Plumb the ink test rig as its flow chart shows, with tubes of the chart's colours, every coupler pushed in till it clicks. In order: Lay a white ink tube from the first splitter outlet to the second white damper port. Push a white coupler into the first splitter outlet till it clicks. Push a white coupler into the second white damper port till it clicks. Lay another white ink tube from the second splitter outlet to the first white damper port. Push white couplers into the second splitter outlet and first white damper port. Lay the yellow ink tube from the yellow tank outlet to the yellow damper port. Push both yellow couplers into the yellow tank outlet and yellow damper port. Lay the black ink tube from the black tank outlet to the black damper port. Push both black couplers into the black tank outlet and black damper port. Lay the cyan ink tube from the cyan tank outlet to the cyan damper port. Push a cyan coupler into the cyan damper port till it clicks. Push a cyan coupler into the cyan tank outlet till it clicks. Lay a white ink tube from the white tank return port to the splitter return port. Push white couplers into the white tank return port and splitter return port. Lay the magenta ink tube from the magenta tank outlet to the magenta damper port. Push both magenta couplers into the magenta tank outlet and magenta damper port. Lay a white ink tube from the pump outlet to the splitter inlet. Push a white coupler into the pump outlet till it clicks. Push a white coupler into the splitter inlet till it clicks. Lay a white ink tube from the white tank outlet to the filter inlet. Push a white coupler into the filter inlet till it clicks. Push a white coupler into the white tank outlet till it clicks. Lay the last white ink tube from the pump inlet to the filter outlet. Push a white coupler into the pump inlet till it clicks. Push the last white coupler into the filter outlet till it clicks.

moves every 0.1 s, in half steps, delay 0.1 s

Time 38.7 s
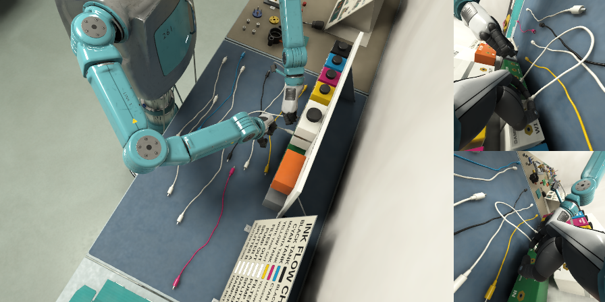C564 R550750385539590482544500590010t517529607i518565608m506543574e463685340 L576759411540591486533500594000t519464605i518443608m507455562e552676497

hold
hold
L500498502
L496500501500500502500
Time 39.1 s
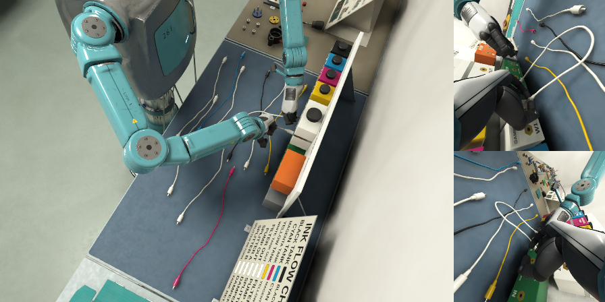C564 R550750385539590482544500590010t517529607i518565608m506543574e463685340 L576759411540591486533500594000t519464605i518443608m507455562e552676497

L494502499501500506500
L495504495505500509500t501486492i503514491
Lt500490495i502511494m500499499
Lt500493497i502508496
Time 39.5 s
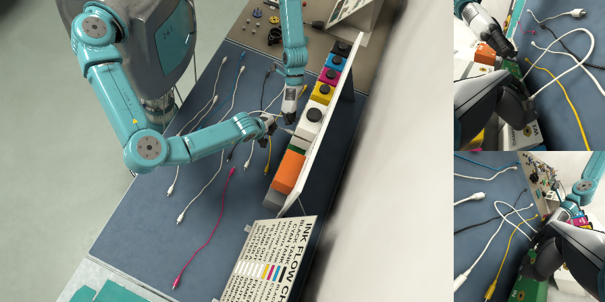C564 R551750385539590482544500590010t517529607i518565608m506543574e463685340 L575760410537592488533500595000t519464605i518443608m507455562e552677497

L498500500t500493496
R500500500 Lm500500501
hold
hold
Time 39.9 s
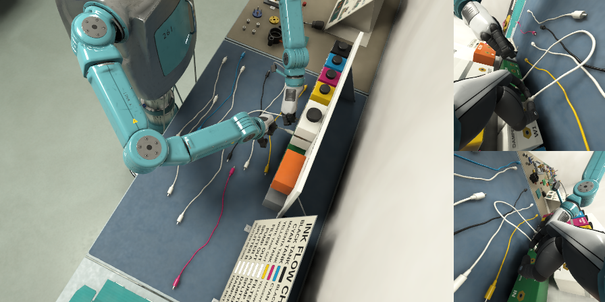C564 R550750385539590482544500590010t517529607i518565608m506543574e463685340 L575760410536592488533499594001t518464606i520443608m506454562e552678497

L500502500500506500500
L498502500500512500500
L498502502500510500500
hold
